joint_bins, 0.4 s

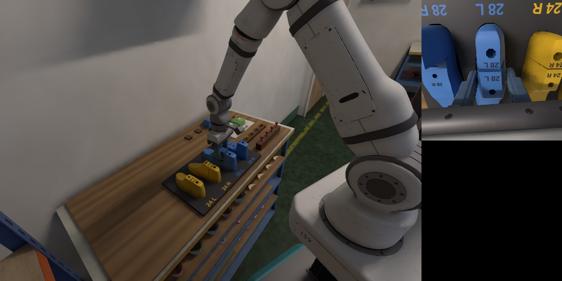R joints 76 34 117 0 29 -11, 172 -452 87, 0 0 -100, 91 42 0, 41. Torso joints 574. Base. Camera 462 78 589, -34 -74 -58, -88 47 -8

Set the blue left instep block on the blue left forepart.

128 131 128 128 125 128 58 128 128 128 128
